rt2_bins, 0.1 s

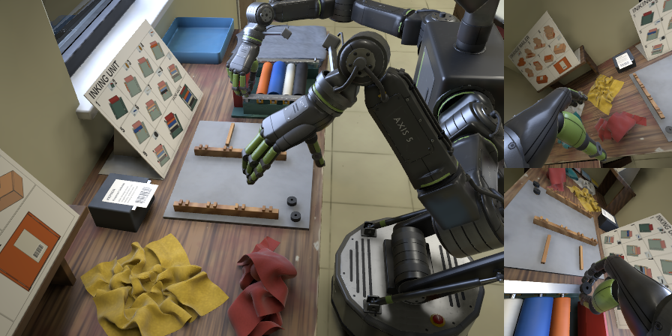R 573 -140 91, 1 -1 -100, 44 90 0, 18, tips 15 30 124, 24 63 125, 7 63 125, -10 41 65, -21 39 58. L 400 448 329, 1 0 -100, -97 -25 -1, 96, tips 15 12 123, 21 -106 124, 4 -106 125, -13 -107 122, -28 -104 102. Base. Camera 347 999 829, 14 -72 -67, -99 -15 -5

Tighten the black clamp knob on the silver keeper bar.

0 128 128 128 128 128 95 249 128 128 128 128 128 128 128 128 128 128 128 127 128 128 127 128 128 128 128 128 128 0 128 128 128 128 128 128 128 128 128 128 128 128 128 128 128 128 128 128
